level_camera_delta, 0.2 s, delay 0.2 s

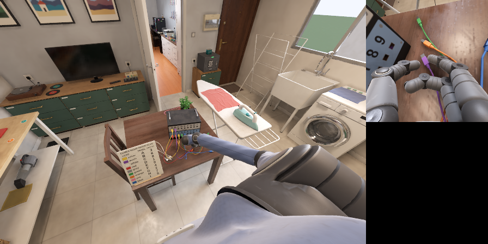R 130 962 742, 41 75 52, 46 32 -83, 0, tips 0 -28 170, 15 11 178, -15 -25 119. Base. Camera 1737, 0 69 72, 100 0 0

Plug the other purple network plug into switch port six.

R501507503500499501500t500500500i500500500m500500500
